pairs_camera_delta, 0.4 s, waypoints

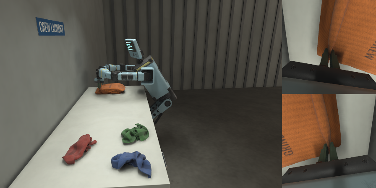R -528 -130 2538, -9 96 28, -99 -7 -9, 7. L -517 -73 2356, -8 95 29, 100 6 7, 7. Base. Camera 1489, -2 -96 -29

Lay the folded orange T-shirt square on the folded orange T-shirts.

R: position x=-6 y=+6 z=+2 rotation rx=+0.4 ry=+0.2 rz=-0.5 grip=-7 | L: position x=-6 y=+6 z=+1 rotation rx=-0.1 ry=+0.2 rz=-0.6 grip=-7 | base forward=+0 left=+0 turn_left=+0.0
